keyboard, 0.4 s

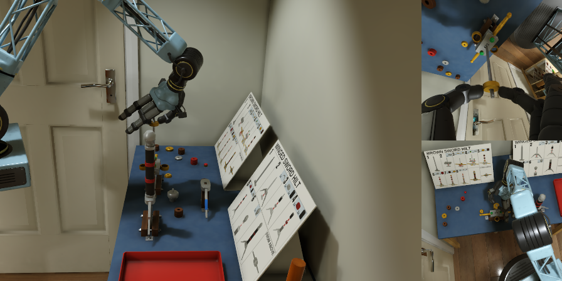R -179 532 1466, -44 84 33, -75 -14 -64, 27, tips 0 -28 158, 30 110 168, 0 23 161, -30 110 168. Camera 791, 2 37 93, 100 -4 0

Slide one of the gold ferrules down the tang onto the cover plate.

> f59 x16
